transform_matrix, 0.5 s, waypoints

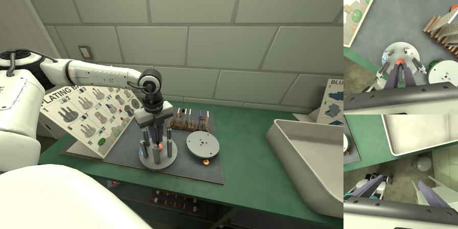R 383 -348 289, 0 0 -100, 0 -100 0, 128. L 381 269 102, -1 0 -100, 90 -43 -1, 18. Head 32 38. Camera 143 46 490, 67 42 -62, 53 -85 0
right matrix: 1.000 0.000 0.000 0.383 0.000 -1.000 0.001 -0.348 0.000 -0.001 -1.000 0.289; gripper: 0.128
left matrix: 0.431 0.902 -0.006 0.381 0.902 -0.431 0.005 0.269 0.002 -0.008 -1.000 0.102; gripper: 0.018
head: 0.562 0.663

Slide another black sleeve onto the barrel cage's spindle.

right matrix: 1.000 -0.002 0.000 0.384 -0.002 -1.000 0.001 -0.348 0.000 -0.001 -1.000 0.289
left matrix: 0.432 0.902 -0.004 0.381 0.902 -0.432 0.004 0.269 0.002 -0.006 -1.000 0.075; gripper: 0.033
